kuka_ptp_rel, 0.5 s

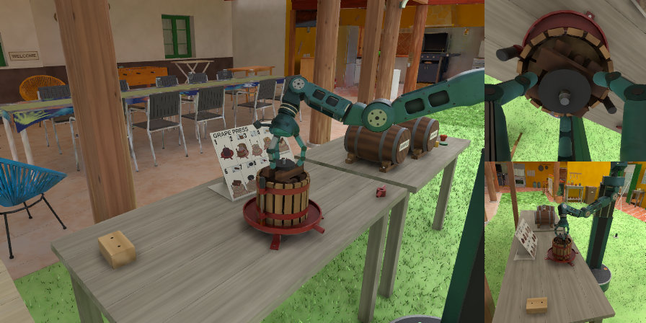R joints 54 58 54 38 -97 116, 477 -435 245, 0 0 -100, -94 -33 0, 90, tips 0 -53 152, 46 27 153, -47 27 153. Torso joints 686. Base. Camera 1059 446 619, -41 -85 -34, -90 44 -1

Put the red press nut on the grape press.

PTP_REL {A1 4.35, A2 -3.39, A3 15.94, A4 2.63, A5 -10.92, A6 6.34}
GRIP(82.5)
SET_thumb({thumb_x 0.0, thumb_y 6.0, thumb_z 0.0})
SET_index({index_x -4.2, index_y -2.6, index_z 0.0})
SET_middle({middle_x 4.5, middle_y -2.3, middle_z -0.1})
